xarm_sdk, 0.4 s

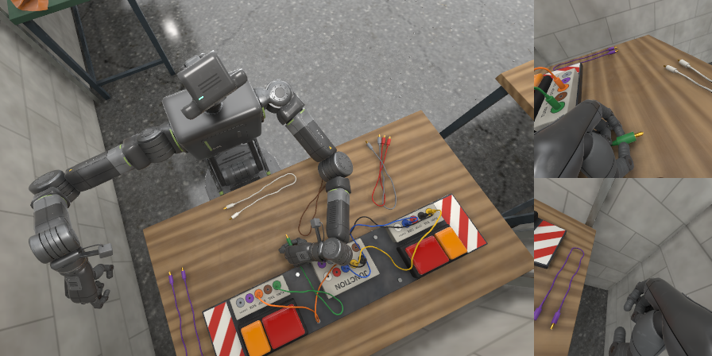R 422 -469 1042, 0 0 -100, 92 -38 0, 15, tips 17 26 107, 17 68 108, 6 43 74, -10 40 66, -22 39 59. L 521 64 837, -39 -2 -92, -4 100 0, 0, tips 18 -36 106, 19 -57 108, 6 -45 63, -10 -42 56, -22 -42 51. Base. Camera 547 -2 1781, -30 9 -95, 40 92 -4
right.set_servo_cartesian([422.4, -469.4, 1041.8, -179.8, 0.0, 67.4])
right.set_gripper_position(130)
right.move_thumb(17.2, 25.9, 106.5)
right.move_index(17.1, 68.0, 107.8)
right.move_middle(6.3, 43.1, 74.3)
right.move_ring(-9.8, 40.1, 66.0)
right.move_little(-21.6, 38.9, 59.4)
left.set_servo_cartesian([520.9, 63.8, 837.1, -179.9, -22.8, -177.7])
left.set_gripper_position(3)
left.move_thumb(17.9, -35.6, 105.9)
left.move_index(18.5, -57.0, 108.0)
left.move_middle(6.3, -44.7, 62.9)
left.move_ring(-9.8, -41.5, 56.1)
left.move_little(-22.0, -41.8, 51.1)
base.move(0.0, 0.0, 0.0)

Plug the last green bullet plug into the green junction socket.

right.set_servo_cartesian([422.3, -469.4, 1041.7, -179.9, 0.1, 67.4])
right.set_gripper_position(131)
right.move_thumb(17.3, 25.3, 106.7)
right.move_index(17.0, 68.0, 107.8)
right.move_middle(6.3, 43.1, 74.2)
right.move_ring(-9.9, 40.1, 65.7)
right.move_little(-21.2, 38.8, 58.5)
left.set_servo_cartesian([529.3, 77.5, 911.2, -179.8, -17.8, -174.7])
left.set_gripper_position(0)
left.move_thumb(18.8, -48.4, 98.9)
left.move_index(21.5, -42.0, 100.1)
left.move_middle(6.3, -45.4, 61.8)
left.move_ring(-10.8, -44.0, 55.0)
left.move_little(-21.9, -42.5, 49.6)
base.move(-0.1, -0.2, 0.0)
